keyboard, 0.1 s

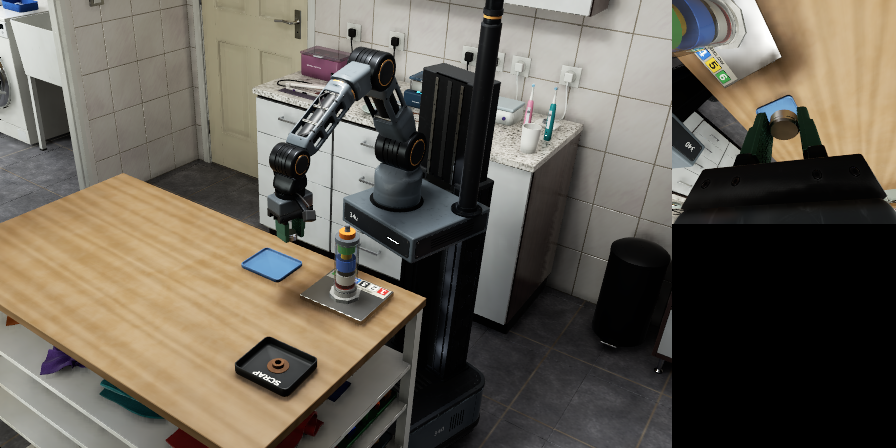R -87 830 1431, 0 100 0, -78 0 -63, 32. Base. Camera 1001, 1 49 87, 100 -3 0

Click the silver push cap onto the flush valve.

> d13 r16 s4 e3 x32
